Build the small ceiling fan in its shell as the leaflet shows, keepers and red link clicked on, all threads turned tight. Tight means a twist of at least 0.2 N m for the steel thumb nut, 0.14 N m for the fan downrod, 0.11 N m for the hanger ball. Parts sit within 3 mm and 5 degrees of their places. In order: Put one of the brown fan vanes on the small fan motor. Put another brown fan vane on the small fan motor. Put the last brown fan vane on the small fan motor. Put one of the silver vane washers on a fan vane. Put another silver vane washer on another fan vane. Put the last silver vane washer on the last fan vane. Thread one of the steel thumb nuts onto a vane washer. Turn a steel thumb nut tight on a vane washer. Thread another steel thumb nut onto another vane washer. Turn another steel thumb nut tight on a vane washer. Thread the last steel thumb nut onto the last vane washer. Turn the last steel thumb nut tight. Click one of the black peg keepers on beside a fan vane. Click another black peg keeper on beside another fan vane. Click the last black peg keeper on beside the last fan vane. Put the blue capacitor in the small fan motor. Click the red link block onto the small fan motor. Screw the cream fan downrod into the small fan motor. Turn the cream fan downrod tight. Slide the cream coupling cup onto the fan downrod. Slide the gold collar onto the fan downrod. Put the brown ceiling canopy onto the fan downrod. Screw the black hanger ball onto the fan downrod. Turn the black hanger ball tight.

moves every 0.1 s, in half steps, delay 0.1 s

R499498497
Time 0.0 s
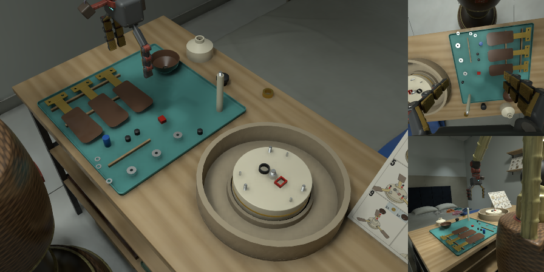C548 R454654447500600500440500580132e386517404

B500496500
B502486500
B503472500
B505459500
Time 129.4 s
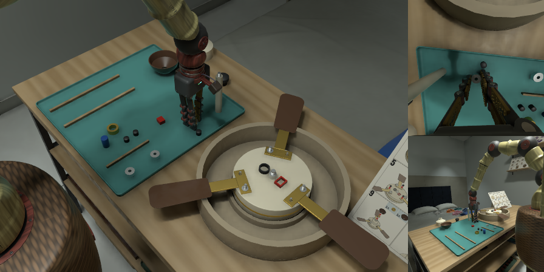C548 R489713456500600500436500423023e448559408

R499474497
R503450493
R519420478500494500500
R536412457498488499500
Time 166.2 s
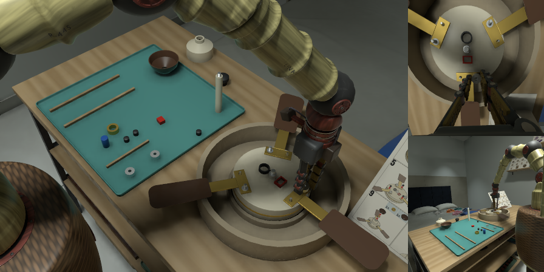C548 R553697387500600500572500569023e477557366

R498496499500522500500
hold
hold
R496496498500514500500
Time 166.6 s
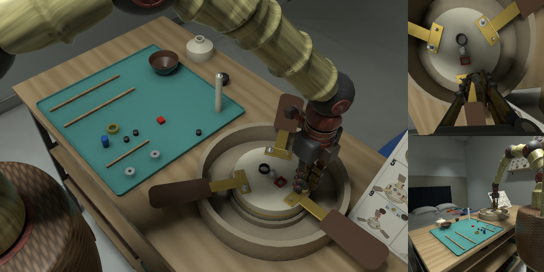C548 R553697387500600500580500560023e477557366

R498496499500526500500
R496496498500522500500
hold
hold
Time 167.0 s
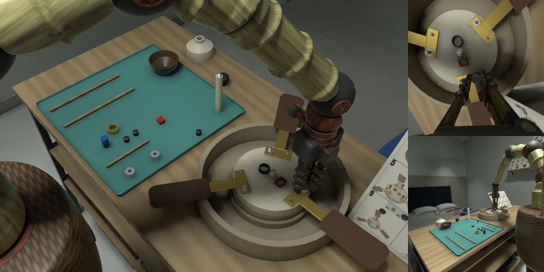C548 R553697387499600501586500550023e477557366

R496496498498516499500
R496496498498526499500
R498496499500522500500
hold
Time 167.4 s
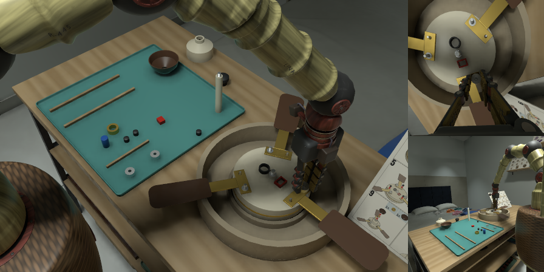C548 R553697387500600500591500542023e477556366

hold
R498496499498502499511
hold
hold
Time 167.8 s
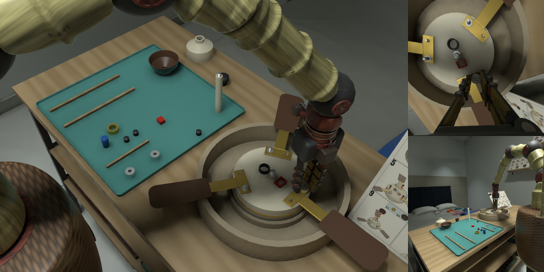C548 R553697387500600500592500539023e477557366

hold
hold
hold
hold
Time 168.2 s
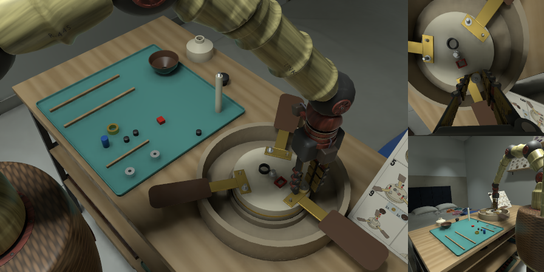C548 R554696387500600500592500538035e477557366

hold
R495472502
R488450503500494500500
R455448517501474498500
R416470531500452500500
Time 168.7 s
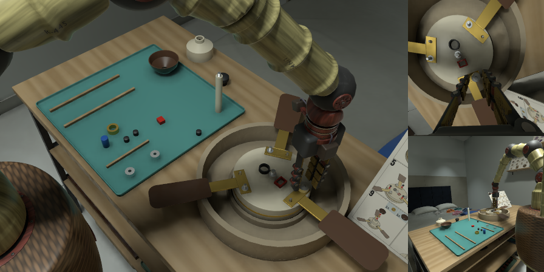C548 R553692387500600500592500540035e475554366

R394490543500440500500
R390500546500436500500
R390504546499434502500
R391504544499434502500
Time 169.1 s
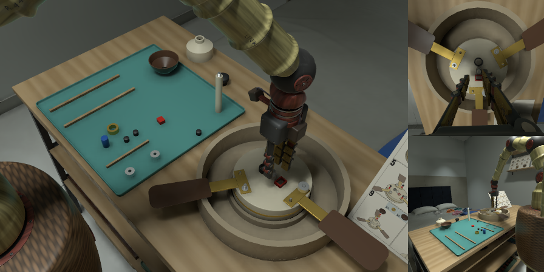C548 R534689395501600500570499572035e464544369

R391504544499434502500
R392504542501434503500
R391502544501434503500
R393502545502434501500
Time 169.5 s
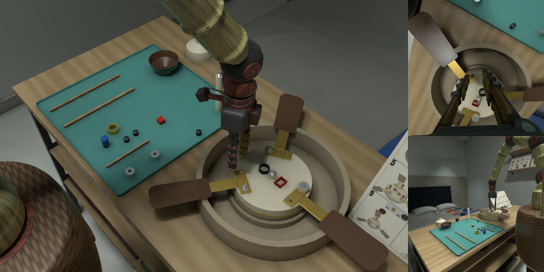C548 R512690405500600500529500596035e453539373

R391504544500434500500
R392504542499434502500
R392504542501434503500
R394504543501436503500
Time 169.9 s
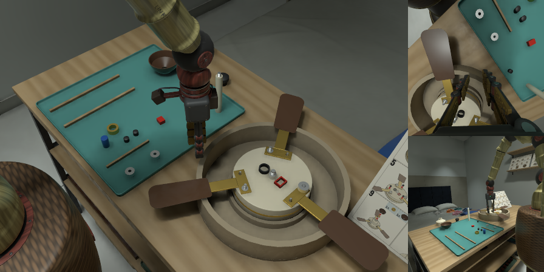C548 R489691414501600499482501598035e441535378

R396510544502436501500
R400522539501440503500
R424546528501454503500
R455564517501472503500
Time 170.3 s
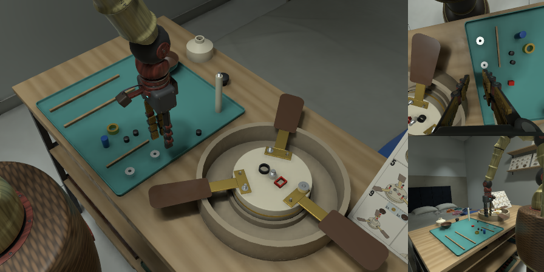C548 R468694423501600499440501580035e432534384

R480562506501486503500
R495542502
R499520497
hold
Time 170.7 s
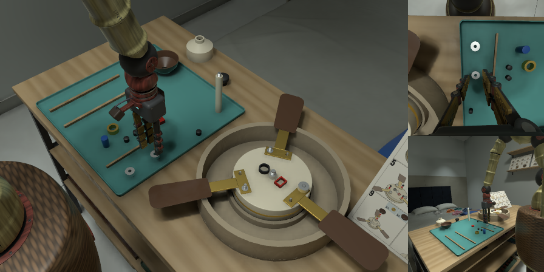C548 R462706426500600499429500571035e434541391

hold
hold
hold
hold
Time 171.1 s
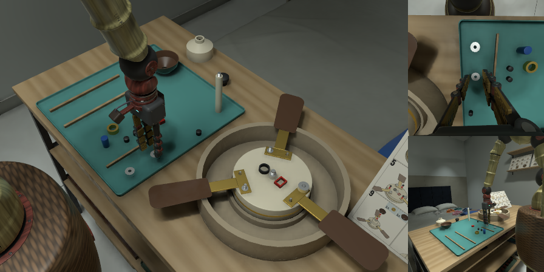C548 R461707425500600500430500571035e434542392

hold
R502496496
hold
R502498496
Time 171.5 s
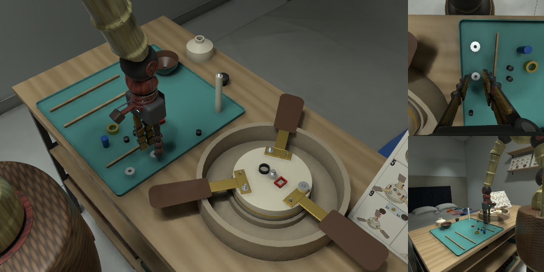C548 R462707425500600500430500571035e434542392

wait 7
R499496497
hold
hold
R503504499
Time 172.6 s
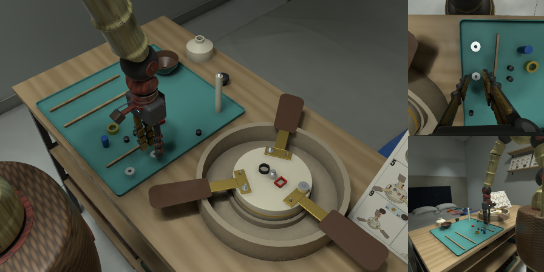C548 R462707425500600500430500571035e435542391

R504510502
R502518501
R500522500
R499520497
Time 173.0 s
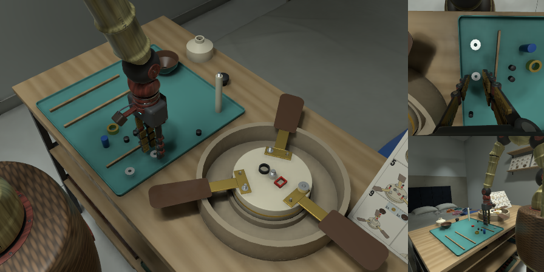C548 R462710426500600500430500571035e436544393

R499514497
R500506496
hold
hold
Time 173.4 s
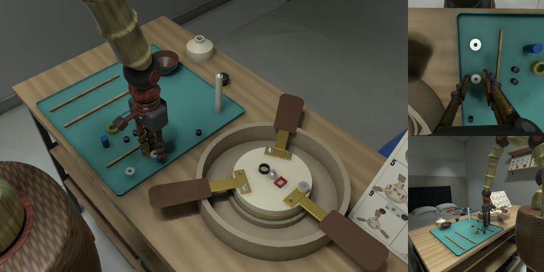C548 R462713426500600500430500571035e437546395

hold
R499498497500500500465
hold
hold
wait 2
